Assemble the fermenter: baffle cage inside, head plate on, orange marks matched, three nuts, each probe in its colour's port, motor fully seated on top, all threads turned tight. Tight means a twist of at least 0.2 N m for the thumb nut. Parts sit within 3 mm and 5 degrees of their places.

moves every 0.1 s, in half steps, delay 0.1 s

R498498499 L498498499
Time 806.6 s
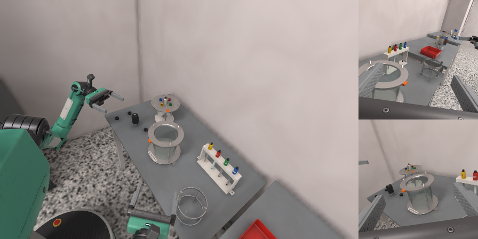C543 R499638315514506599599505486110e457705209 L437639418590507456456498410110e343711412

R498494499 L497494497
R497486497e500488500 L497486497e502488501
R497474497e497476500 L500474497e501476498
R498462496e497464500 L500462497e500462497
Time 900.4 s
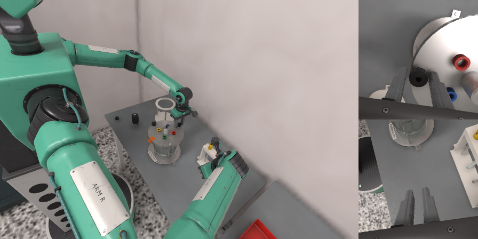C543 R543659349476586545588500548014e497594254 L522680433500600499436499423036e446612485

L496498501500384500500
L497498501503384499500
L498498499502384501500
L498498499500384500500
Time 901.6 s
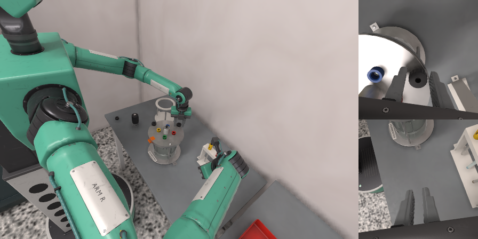C543 R544659349476586545588500548014e497594254 L522680433500600500599500513036e443621483

L497498501500458500500
L497498501500484500493
hold
hold
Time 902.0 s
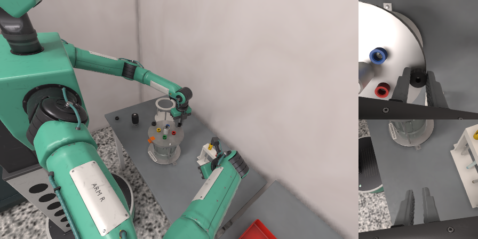C543 R543659349476586545588500548014e497594254 L522680433500600500587500549024e443623482

L497498501500548500500
L497498501500594500500
L497498501500616500500
L497498501500616500500
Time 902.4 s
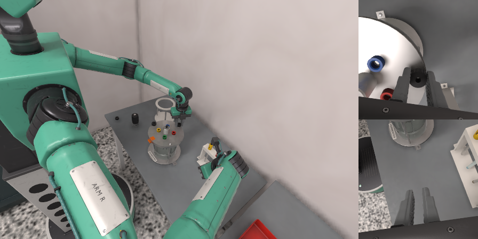C543 R543659349476586545588500548014e497594254 L522680433500600500598500520024e443622482

L497500501500616500500
L496500501500618500500
L496500501500616500500
L496500501500616500500e504490499
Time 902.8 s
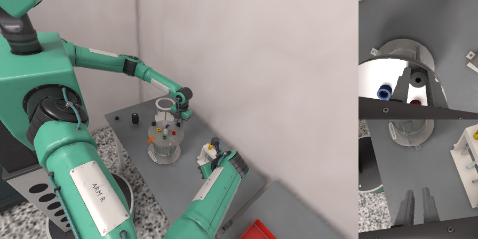C543 R543659349476586545588500548014e497594254 L522679433500600500580500441024e444617484

L495500502500618500500
L495500502500618500500
L495500502500618500500
L495500502500618500500
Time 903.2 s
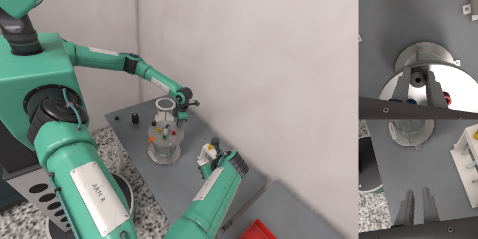C543 R544659349476586545588500548014e497594254 L522679433500600500499500400024e445613484

L495500502500616500500
L494500504500616500500
L494500504500618500500
L494500504500618500500
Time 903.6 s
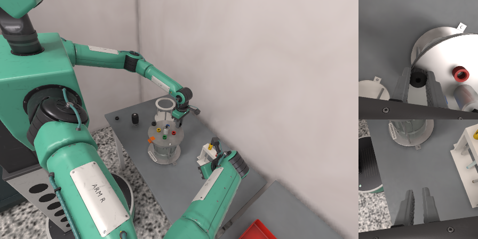C543 R544659349476586545588500548014e497594254 L522679433500600499426500433024e446610485

L494500504500618500500
L494500504502616501500
L496500505502616501500
L496500505500616500500
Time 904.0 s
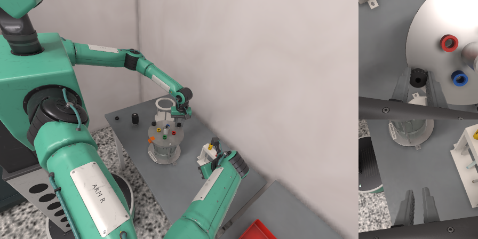C543 R543659349476586545588500548014e497594254 L522679432500600499401500511024e447607485

L496500505500616500500
L496500505502616501500
L496500505502618501500
L496500505500618500500
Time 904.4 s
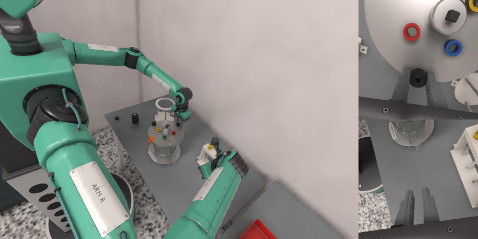C543 R543659349476586545588500548014e497594254 L522679433500600500433500574024e447606485

L496500505500616500500
L496500505502610501500
L496500505502578501500
L497500503500542500512
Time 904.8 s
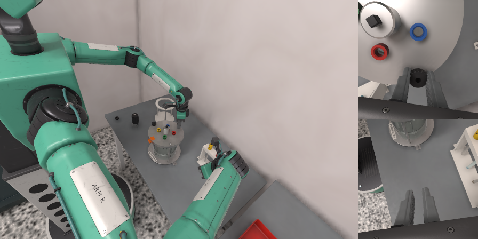C543 R543659349476586545588500548014e497594254 L522679433500600500508500600024e448604485

L497498503502516501500
hold
hold
L498498499500492500500
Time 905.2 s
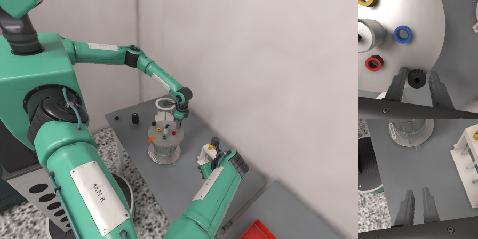C543 R543659349476586545588500548014e497594254 L522680433499600500527500596036e448604485

L497498501500454500500
L497498501500412500500
L497498501501390498500
L496498501501382498500e496518499
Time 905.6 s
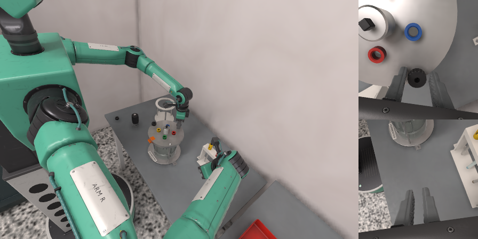C543 R543659349476586545588500548014e497594254 L522680433499600500497500600036e448604485

L496498501500382500500
L496498501500382500500
L498498499501384498500
L498498499501384498500
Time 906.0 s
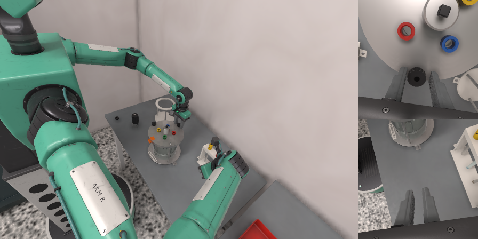C543 R543659349476586545588500548014e497594254 L522680433499600500417499556036e447607485

L498498499501384498500
L497498501500382500500
L496498501500384500500
L497498501501382498500
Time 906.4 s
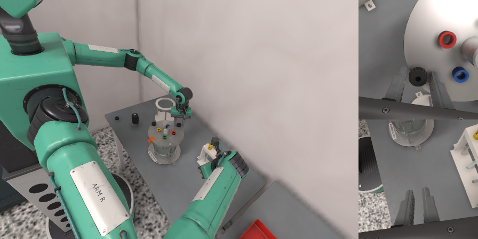C543 R543659349476586545588500548014e497594254 L522680433499600500401499487036e447609485

L498498499501384498500
L498498499501384498500
L496498499500382500500
L496498501500384500500
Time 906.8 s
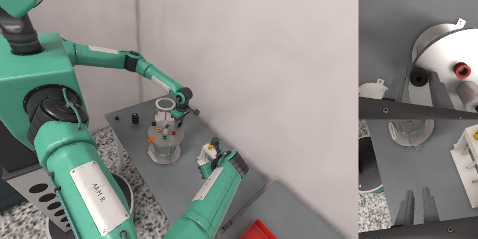C543 R543659349476586545588500548014e497594254 L522680433500600500452500412036e446612485

L497498501501382498500
L497498501501382498500
L498498499500384500500
L497498501500384500500
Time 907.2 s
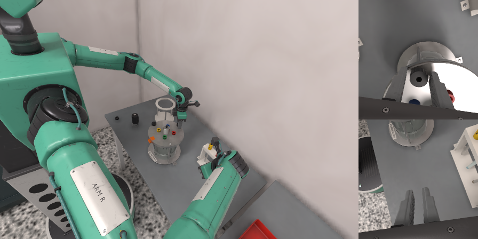C543 R543659349476586545588500548014e497594254 L522680433500600500523500403036e445614485

L498496499500384500500
L496498501500382500500
L496498499500382500500
L497498501503384499500e496526488
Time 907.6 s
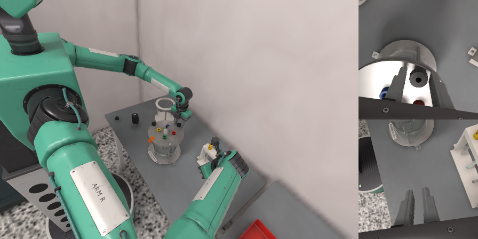C543 R544659349476586545588500548014e497594254 L522680433500600500592500461036e444619484

L498498499503382499500
L497500501500390500484
L497498501500422500500
L497498501500458500500
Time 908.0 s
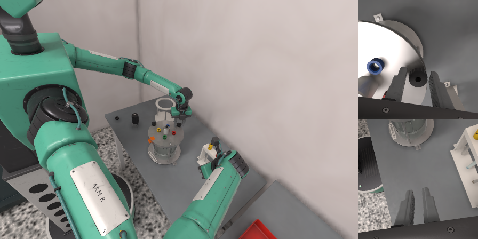C543 R543659349476586545588500548014e497594254 L522680433500600500595500532032e443623482

hold
L497498501500496500491
hold
hold
hold
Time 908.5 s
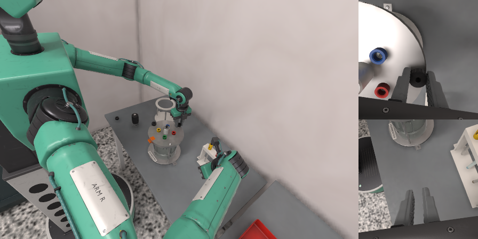C543 R543659349476586545588500548014e497594254 L522680433499600500587500549025e443624481

hold
L497498501500546500500
L497498501498592499500
L497498501498616499500
L497498501500618500500
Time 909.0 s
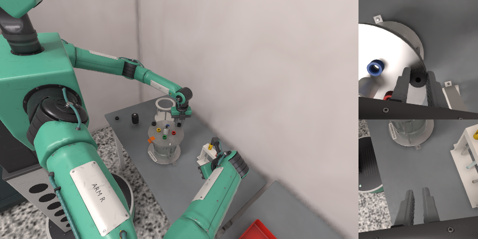C543 R543659349476586545588500548014e497594254 L522680433500600500600500509025e443622482

L496498501500616500500
L496498501500616500500
L496498501499616502500
L496498501499616502500
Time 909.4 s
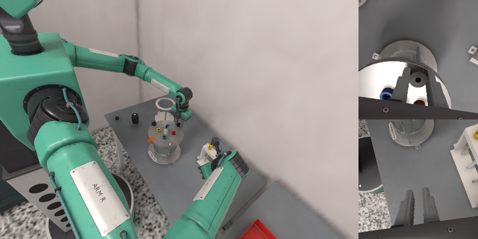C543 R544659349476586545588500548014e497594254 L522680433500600500574500433025e444617484

L495498502499616502500
L495498502499618502500
L493498502499618502500
L493498502499616502500
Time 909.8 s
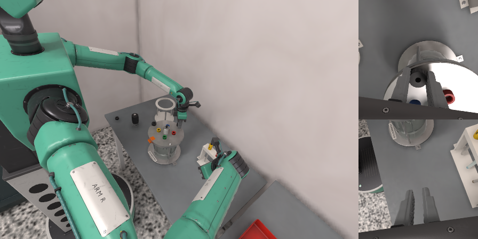C543 R544659349476586545588500548014e497594254 L522680433499600500500500400025e446614484

L494498504499618502500
L494498504499616502500
L494498504499616502500
L494498504499614502500
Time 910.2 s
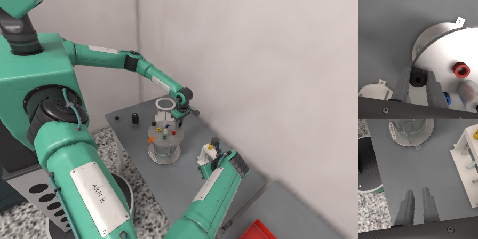C543 R543659349476586545588500548014e497594253 L522680433499600500419500441025e447610484

L494498504499616502500
L494498504499618502500
L494498504501618503500
L495498507501616503500
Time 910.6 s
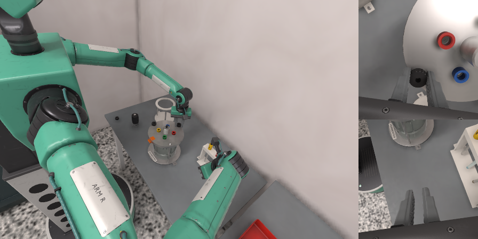C543 R544659349476586545588500548014e497594254 L522680432500600500402500520025e447607485

L496498505501616503500
L496498505501616503500
L496498505501616503500
L496498505501616503500
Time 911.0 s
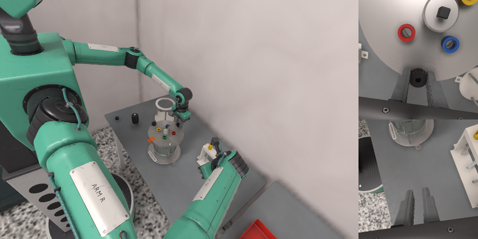C543 R543659349476586545588500548014e497594254 L522680433500600500441500580025e447606485

L496498505502618501500
L496498505500610500500
L496498505500580500500
L497498503502542501511
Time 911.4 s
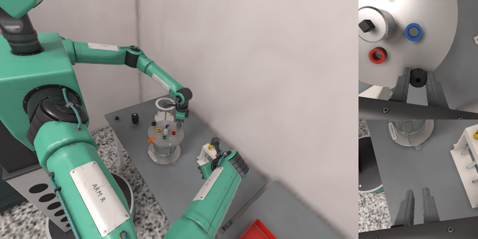C543 R544659349476586545588500548014e497594254 L522680433500600500520500598025e448604485

L497498503502516501500
hold
hold
L498498499500492500500
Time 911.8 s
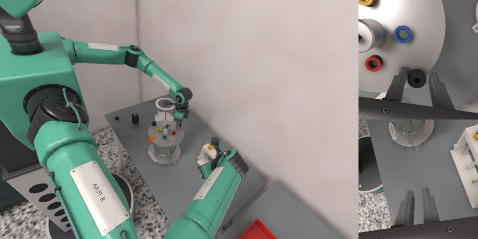C543 R543659349476586545588500548014e497594254 L522680433500600501527499596036e448603485

L498498499500454500500
L497498501501410498500
L497496501501388498500
L496496501501386498500e499518496
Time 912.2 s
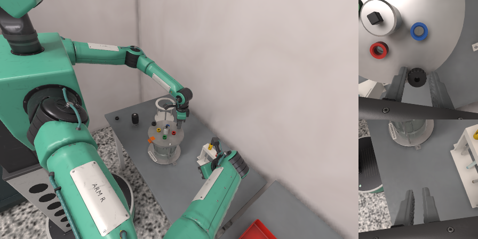C543 R544659349476586545588500548014e497594254 L522680433500600501485499599036e448604484

L496498501501382498500
L496500501501382498500
L497498501501384498500
L497498501501384498500
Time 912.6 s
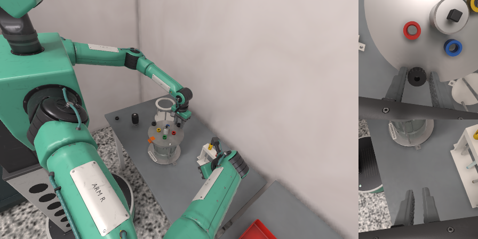C543 R543659349476586545588500548014e497594254 L522680433499600501417499556036e447607485

L497498501501382498500
L496498499500384500500
L496498499500382500500
L498498499501384498500
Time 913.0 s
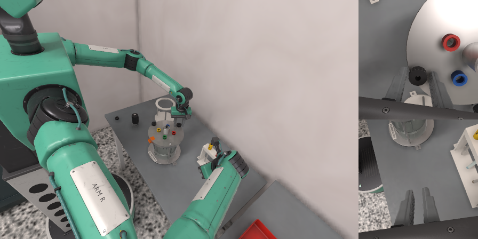C543 R543659349476586545588500548014e497594254 L522680433498600500406499465036e447609484

L497498501501384498500
L497498501501384498500
L497498501501384498500
L498498499503382499500
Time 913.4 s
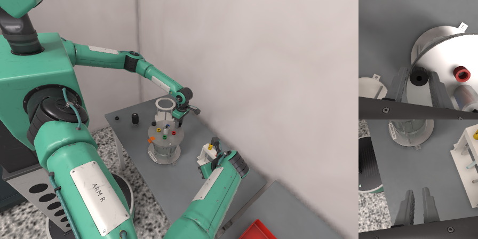C543 R543659349476586545588500548014e497594254 L522680433499600500453499412036e446611484

L496498499502384501500
L496496499500384500500
L497498501501384498500
L497498501501384498500
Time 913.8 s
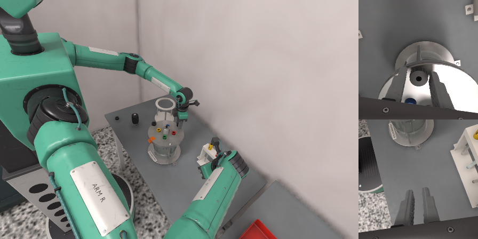C543 R544659349476586545588500548014e497594254 L522680433499600500534500406036e445614484

L498498499501384498500
L497498501501384498500
L498498499503384499500
L497498501500384500500
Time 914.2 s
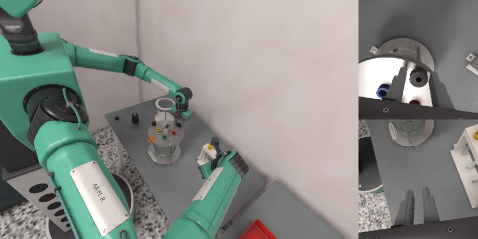C543 R543659349476586545588500548014e497594254 L522680433500600500593500462036e444618484

L496498499500384500500
L496498501500390500484
L498496499501422498500
L497498501501458498500
